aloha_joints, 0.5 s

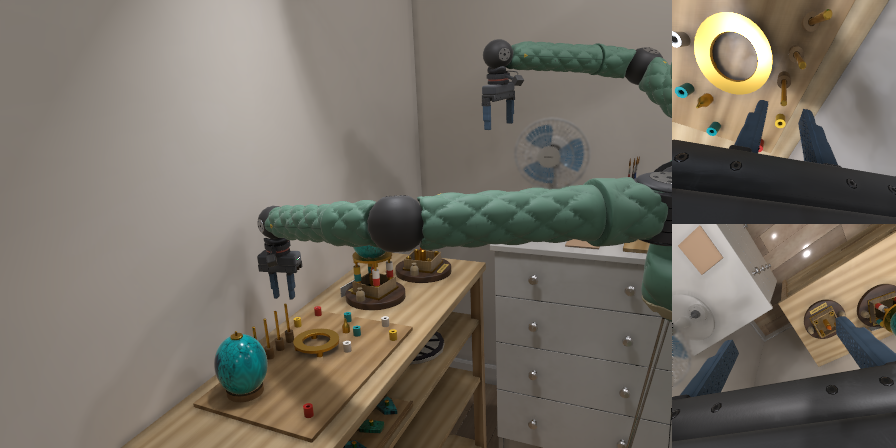R joints 119 40 -95 102 -66 98 -118, 726 -142 1329, 0 0 -100, 0 100 0, 110. L joints 98 55 -110 66 100 -79 -52, 909 623 976, 0 -1 -100, 88 48 0, 36. Torso joints 699. Base. Camera -373 1497 1644, 73 -62 -30, -67 -74 -9
[1.708, 0.962, -1.927, 1.158, 1.745, -1.372, -0.901, 0.33, 2.072, 0.705, -1.662, 1.781, -1.156, 1.717, -2.053, 1.00, 0.699, 0.000, 0.000, 0.000]

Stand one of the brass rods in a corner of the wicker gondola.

[1.667, 0.959, -1.921, 1.152, 1.731, -1.342, -0.892, 0.33, 2.072, 0.705, -1.662, 1.780, -1.156, 1.717, -2.053, 1.00, 0.699, 0.000, 0.000, 0.000]
